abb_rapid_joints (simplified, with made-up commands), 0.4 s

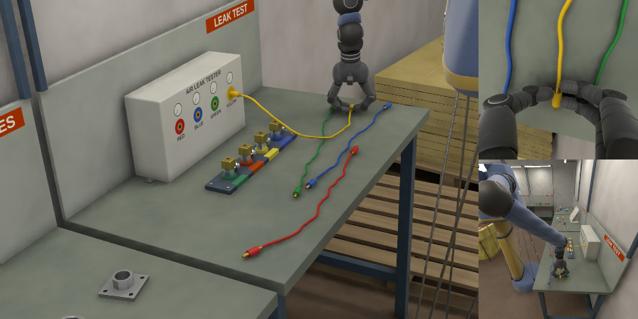R joints 76 79 -122 104 -47 -19 107, 466 -661 8, 1 -10 -99, 100 8 0, 9, tips 0 -19 158, 15 11 160, -15 14 160. Torso joints 934. Base. Camera 141 1365 852, 30 -85 -44, -95 -30 -7
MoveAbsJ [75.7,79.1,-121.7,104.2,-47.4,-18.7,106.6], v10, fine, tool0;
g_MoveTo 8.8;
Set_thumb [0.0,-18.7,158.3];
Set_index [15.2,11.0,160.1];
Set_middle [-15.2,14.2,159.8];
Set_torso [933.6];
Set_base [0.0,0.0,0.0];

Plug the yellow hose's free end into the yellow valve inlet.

MoveAbsJ [78.8,85.1,-115.6,106.6,-50.7,-5.2,113.2], v200, fine, tool0;
g_MoveTo 0.0;
Set_thumb [0.0,-5.4,151.6];
Set_index [15.2,1.0,154.0];
Set_middle [-15.2,3.4,154.9];
Set_base [0.1,0.0,0.0];
